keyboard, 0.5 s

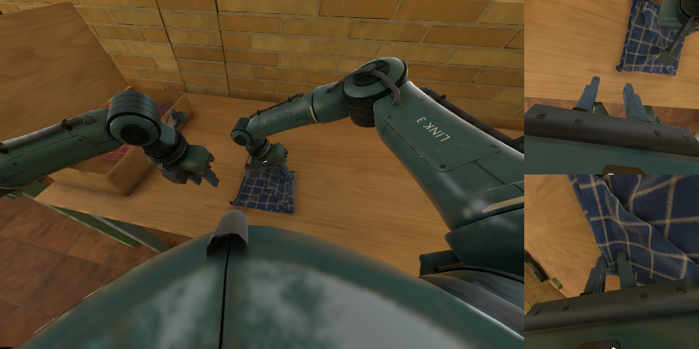R 78 469 359, 61 78 -13, -77 62 16, 20. L -140 353 256, 21 96 17, 96 -17 -24, 39. Base. Head -8 52. Camera 494, 0 79 62, 100 0 0

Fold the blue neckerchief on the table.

R> d2 r2 s1
